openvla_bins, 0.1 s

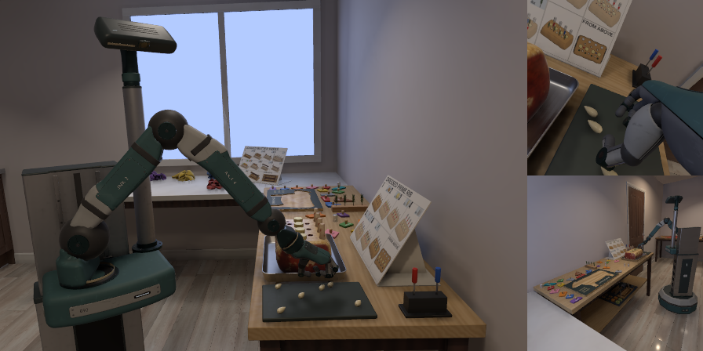R 158 298 1088, 12 88 46, 97 -1 -22, 22, tips 17 20 107, 17 70 108, 6 44 74. Base. Camera 559, -3 -98 -19

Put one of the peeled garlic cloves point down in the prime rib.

128 130 129 137 138 128 52 128 126 127 128 125 128 128 128 127 128 128 128
